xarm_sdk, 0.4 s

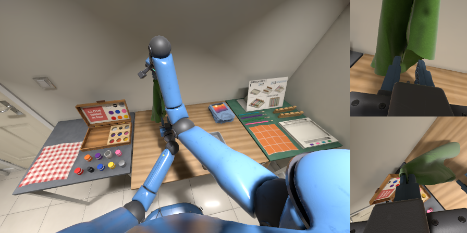R 700 -18 531, 61 12 -78, -49 -71 -50, 2. L 629 -42 253, 100 5 -7, 5 -100 0, 28. Base. Camera 109 -14 845, 66 -12 -74, -18 -98 0
right.set_servo_cartesian([700.2, -17.7, 530.9, -147.6, -22.4, -48.3])
right.set_gripper_position(17)
left.set_servo_cartesian([628.7, -41.8, 253.4, 177.9, -86.0, 5.1])
left.set_gripper_position(254)
base.move(0.0, 0.0, 0.0)

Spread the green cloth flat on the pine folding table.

right.set_servo_cartesian([700.0, -17.6, 531.1, -147.5, -22.3, -48.4])
right.set_gripper_position(0)
left.set_servo_cartesian([642.8, -42.1, 252.4, 177.8, -85.9, 5.2])
